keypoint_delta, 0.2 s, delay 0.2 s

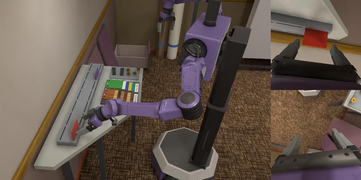R 234 677 1553, 0 100 0, -91 -1 -42, 94. L -240 833 757, -78 63 6, -8 0 -100, 94. Base. Camera 935, 1 63 78, 100 -2 0

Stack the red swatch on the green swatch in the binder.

R499500500 L475523504497498501497497501 B500500500
